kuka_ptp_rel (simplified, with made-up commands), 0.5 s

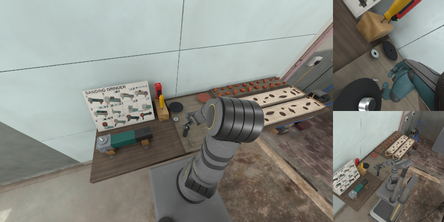R joints 41 7 17 142 -39 -8 13, 398 -125 50, 0 -17 -99, 100 -2 0, 8, tips 15 25 90, 15 55 91, 6 36 62. Torso joints 587. Base. Camera 14 138 675, 63 -17 -76, -27 -96 0

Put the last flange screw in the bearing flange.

PTP_REL {A1 14.70, A2 8.87, A3 8.57, A4 -6.86, A5 -50.13, A6 -9.57, A7 26.18}
GRIP(8.0)
